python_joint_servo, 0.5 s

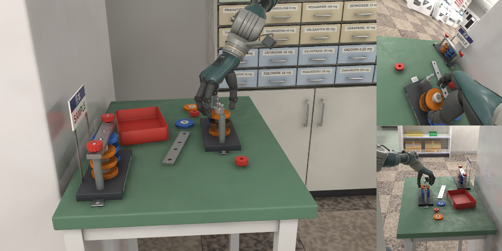R joints 70 39 -100 109 39 -48 51, 488 2 87, -1 0 -100, 78 63 -1, 65, tips 15 7 124, 24 86 125, 6 87 125, -10 40 66, -21 39 60. Torso joints 825. Camera 451 920 406, 12 -92 -37, -99 -12 -3
arm.servo_j([1.218, 0.680, -1.743, 1.910, 0.677, -0.831, 0.882])
arm.gripper.move(0.065)
arm.move_thumb(0.015, 0.007, 0.124)
arm.move_index(0.024, 0.086, 0.125)
arm.move_middle(0.006, 0.087, 0.125)
arm.move_ring(-0.010, 0.040, 0.066)
arm.move_little(-0.021, 0.039, 0.060)
torso.move(0.825)

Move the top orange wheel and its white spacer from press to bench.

arm.servo_j([1.200, 0.674, -1.744, 1.894, 0.658, -0.820, 0.884])
arm.gripper.move(0.049)
arm.move_thumb(0.015, 0.014, 0.124)
arm.move_index(0.024, 0.076, 0.125)
arm.move_middle(0.006, 0.078, 0.125)
arm.move_ring(-0.010, 0.040, 0.065)
